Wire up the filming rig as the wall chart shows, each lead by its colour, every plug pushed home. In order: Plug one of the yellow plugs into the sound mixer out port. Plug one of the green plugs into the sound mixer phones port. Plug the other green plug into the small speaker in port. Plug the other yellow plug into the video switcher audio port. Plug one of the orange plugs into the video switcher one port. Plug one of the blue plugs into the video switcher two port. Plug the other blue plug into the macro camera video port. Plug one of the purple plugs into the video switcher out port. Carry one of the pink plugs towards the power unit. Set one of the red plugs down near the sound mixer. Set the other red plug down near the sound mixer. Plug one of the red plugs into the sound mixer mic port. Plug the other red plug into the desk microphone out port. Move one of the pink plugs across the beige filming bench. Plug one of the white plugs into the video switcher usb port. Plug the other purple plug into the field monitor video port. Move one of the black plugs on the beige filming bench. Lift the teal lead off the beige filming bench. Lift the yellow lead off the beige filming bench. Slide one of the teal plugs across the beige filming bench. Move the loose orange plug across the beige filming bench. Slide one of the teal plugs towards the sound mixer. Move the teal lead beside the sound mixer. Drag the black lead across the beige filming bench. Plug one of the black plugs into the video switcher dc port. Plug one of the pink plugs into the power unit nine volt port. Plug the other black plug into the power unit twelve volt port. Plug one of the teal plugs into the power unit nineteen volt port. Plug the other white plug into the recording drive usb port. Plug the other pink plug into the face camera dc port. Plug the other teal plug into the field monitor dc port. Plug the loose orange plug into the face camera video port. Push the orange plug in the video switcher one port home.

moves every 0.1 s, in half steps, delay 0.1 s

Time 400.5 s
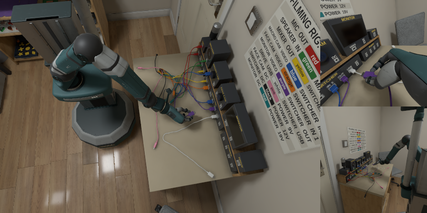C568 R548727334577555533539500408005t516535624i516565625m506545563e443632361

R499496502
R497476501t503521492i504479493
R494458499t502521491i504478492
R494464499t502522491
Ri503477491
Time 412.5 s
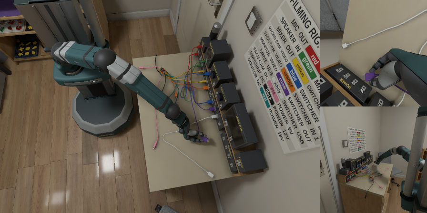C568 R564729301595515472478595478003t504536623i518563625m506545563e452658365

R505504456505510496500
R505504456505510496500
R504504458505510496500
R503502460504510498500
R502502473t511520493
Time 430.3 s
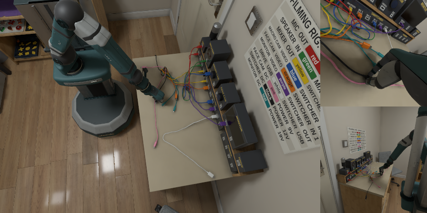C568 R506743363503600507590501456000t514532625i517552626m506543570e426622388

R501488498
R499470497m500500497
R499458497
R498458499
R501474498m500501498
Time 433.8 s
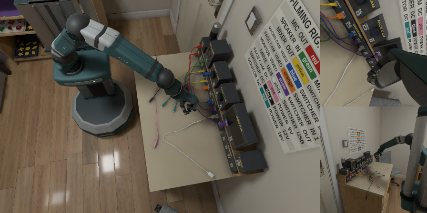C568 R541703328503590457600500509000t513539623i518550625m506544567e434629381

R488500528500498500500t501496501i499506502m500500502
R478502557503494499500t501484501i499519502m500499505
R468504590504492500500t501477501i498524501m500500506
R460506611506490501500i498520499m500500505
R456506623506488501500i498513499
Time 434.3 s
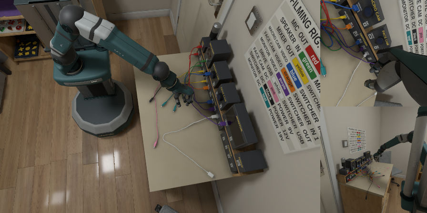C568 R536704342506591458599500513019t514522624i517569627m506543573e429625386

R456506627506486501500t501496500i499506499
R459512629506484501500
R464518629505482503500t501500500i500500499
R468524630503480502500
R473532630503478502500
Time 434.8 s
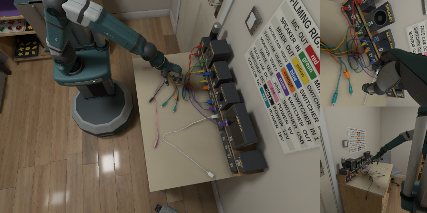C568 R525707374510592463596500527030t515516624i516578625m506544574e417617397

R480538630502476501500
R483538624502476501500
R486532603502480501500
R490524577502484501500
R495514544
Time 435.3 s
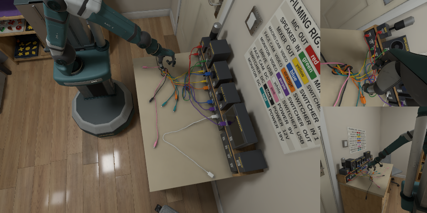C568 R521716402517593466589500545030t515516624i516578625m506544574e415615403

hold
hold
hold
hold
hold
R501498498500502516500t500488500i500512500
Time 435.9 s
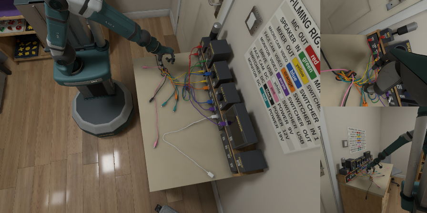C568 R520717406517593467588500547030t515516624i516578625m506544574e415616405

R506496494502504536500t500481500i500519500
R511496490503508558500
R513498486504510569500
R511506485502510568500
R512518488501508558500
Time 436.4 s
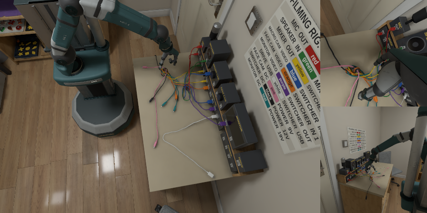C568 R521716404476592469583536542057t515498624i515596625m506544574e427621404

R509532493500506535500
R506538497
R503526499
hold
hold
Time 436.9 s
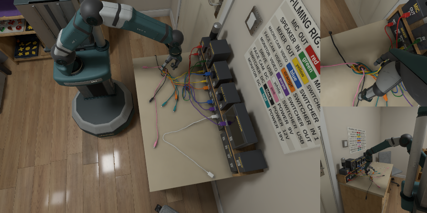C568 R522723402456585470575553540058t515497624i515596625m506544574e442631404

hold
R485512510500498500500
R472524516500496500500
R466530510
R469530501
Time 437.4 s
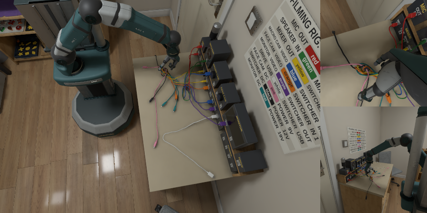C568 R518726404456585469574553541058t515497624i515596625m506544574e441630404

R476530493500502500500
R480526491
R483524490500502500500
R485524489500502500500
R489522491500502500500
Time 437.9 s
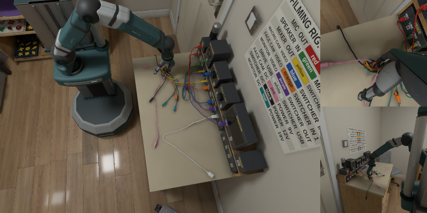C568 R512734402456585470575553540058t515497624i515596625m506544574e439629404

R497518494500502500500
R508510498
R519504499
R524502502
R526500503500498500500
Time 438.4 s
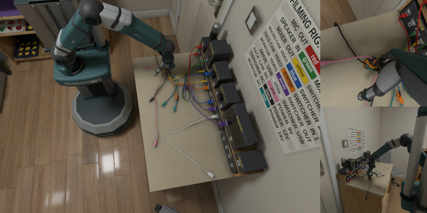C568 R514737402456585470575553539058t515497624i516596625m506544574e441631403

R525500508
R522500513500498500500
R517500522500496500500
R514500527500494500500
R507500532501492498500
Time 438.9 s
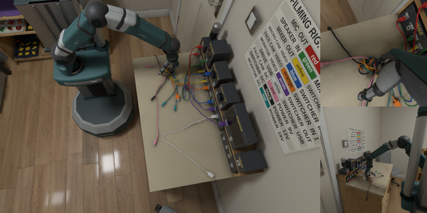C568 R520737405456584469574553541058t515497624i516596625m506544574e445634404

R500500535500492500500
R496498535500492500500i499501500
R493500531500494500500
R495500520
hold
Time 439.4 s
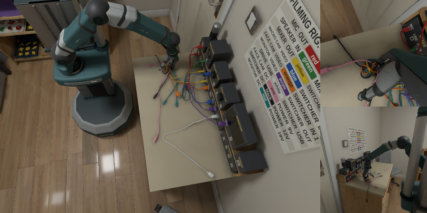C568 R520737413458584467571553546058t515497624i515597625m506544574e445635408

hold
hold
hold
Ri501500500
hold
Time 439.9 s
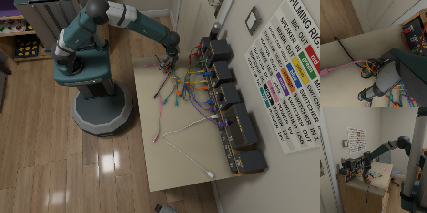C568 R520737414458584467571553546058t515497624i514597625m506544574e445635409

Ri501500501
hold
hold
hold
Ri500500499
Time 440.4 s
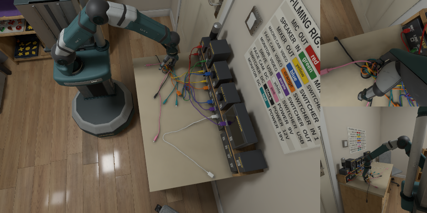C568 R520737414458584467571553546058t515497624i515597626m506544574e445635409

hold
hold
hold
hold
hold
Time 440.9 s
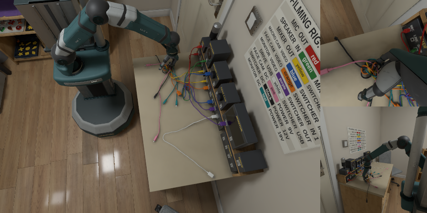C568 R520737414458584467571553546058t515497624i515597625m506544574e445635409

hold
hold
hold
hold
R496500514500496500500
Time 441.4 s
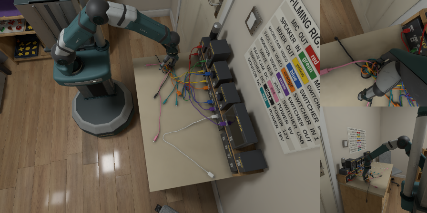C568 R520737414458584467571553546058t515497624i515597625m506544574e445635409

R493500528500492500500i499501500
R489500538500492500500
R489498538500492500500
R488498537500492500500
R486500536500492500500i501500500
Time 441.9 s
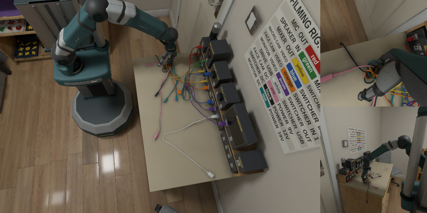C568 R518737421460584464568553550059t515497624i514597625m506544574e444634411

R485500533500492500500
R484500532500494500500
R483500529500494500500
R483500525500494500500
R487498506500498500500
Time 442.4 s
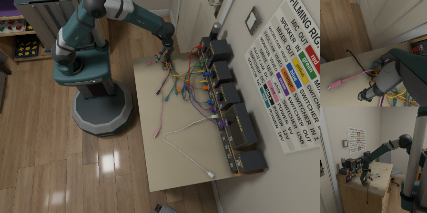C568 R514737429463584462565553554058t515497624i515597625m506544574e442633415

R491492488500502500500
R497482485
R504470493500502500500
R509462496
R512456495500502500500
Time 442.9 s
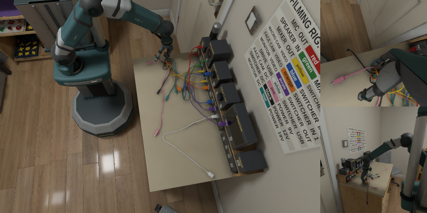C568 R513733428462585462566553553058t515497624i515597625m506544574e440630414

R515452490500502500500
R517452487500504500500
R518452485500504500500
R518454485500504500500
R511470490
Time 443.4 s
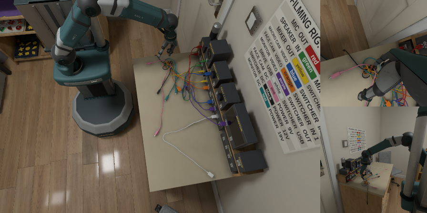C568 R517720425462585463567553552058t515497624i515597625m506544574e438629413

hold
hold
hold
hold
Rt500513500i500487500
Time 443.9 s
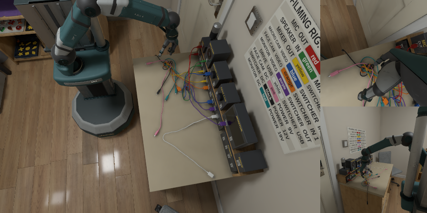C568 R518718424461585463568553551058t515497624i515597625m506544574e438629412

hold
Rt500512500i500488500
Rt500512500i500488500
Rt500512500i500488500
Rt500510500i500488500
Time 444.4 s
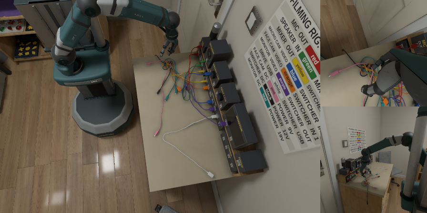C568 R518718424461585463568553551032t515514624i515579626m506544574e438629412

Rt500509500i500488500
Rt500509500i500489500
Rt500509500i500494500
Rt500501499i500496499
Rt501509498i502488497m500500498
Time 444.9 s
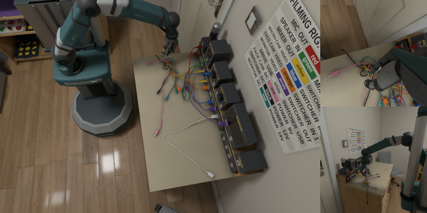C568 R518718424461585463568553551011t515528624i515564626m506544574e438629412

Rt500502499i500497499m500500499
Rt501510498i501492498m500500498
Rt500500501i499506501m500500501
Rt500501500i500499500m500500501
Rt499495502i499505502
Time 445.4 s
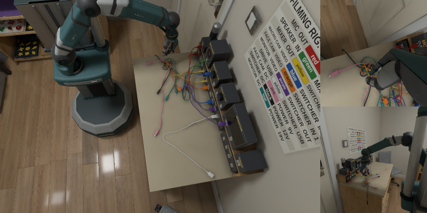C568 R518718424461585463568553551002t516534623i516558624m506544573e438629412

Rt499498501i499504501
hold
Ri500502500
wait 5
R505504499501508494500
R516514493505522484500
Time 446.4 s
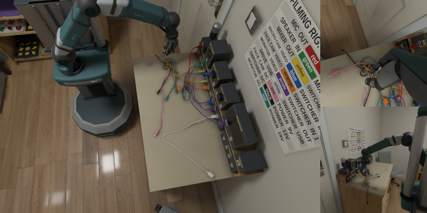C568 R518718424461585463568553551007t515531624i516562625m506544574e438629412

R526522487509536477500
R530528485513544470500
R532532484516548465500
R532532484518548464500
R533534482520548465500
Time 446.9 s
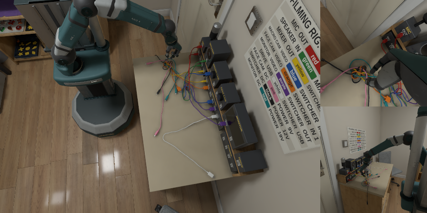C568 R525724422472594482590533530007t515531624i516562625m506544574e436627410

R532536481523548465500
R528538484524540467500
R521542487520532474500
R514544492513520482500
R505538499
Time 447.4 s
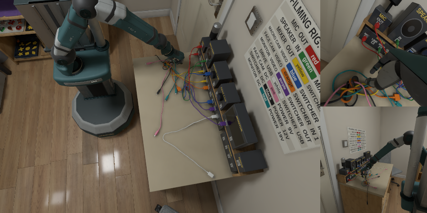C568 R534734419496600507600504497007t515531624i516562625m506544574e437627407

R501532503502502497500
R499528502
R499520502
R498510499
hold
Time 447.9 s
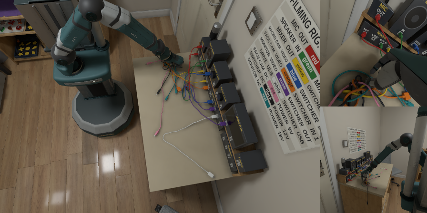C568 R535742419501599511600500493007t515531624i516562625m506544574e440630408

hold
R500500500
Rt500499500
Rt500505500i500496500
hold
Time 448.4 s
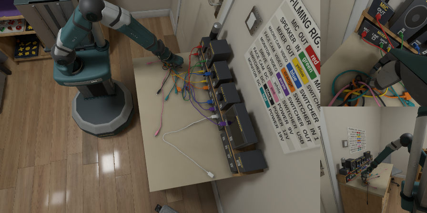C568 R535742419501599511600500493006t515532624i516562625m506544574e441630408

Rt500505500i500496500
Rt500505500i501496500
Rt500504500i501496500
Rt500504500i501496500
Rt500505500i500495500
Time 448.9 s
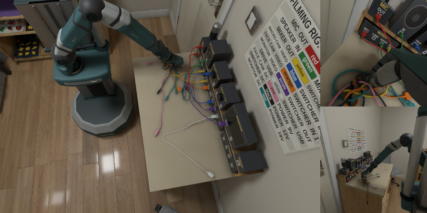C568 R535742419501599510600500493000t515539624i516556625m506544574e441630408

Rt500505500i500495500
Rt500506500i501494499
Rt500506499i501493498
Rt500505498
Rt501511496i502489496m500500498
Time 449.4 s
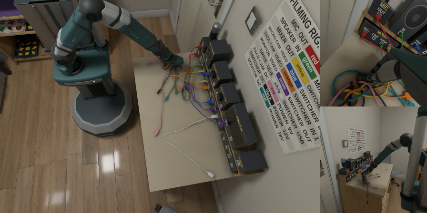C568 R535742419501599510600500493000t515542626i517553626m506544574e441630408

Rt502516493i503484494m500500497
Rt502517493i503483493m500500497
Rm500500497
Rm500500497
Rm500500497
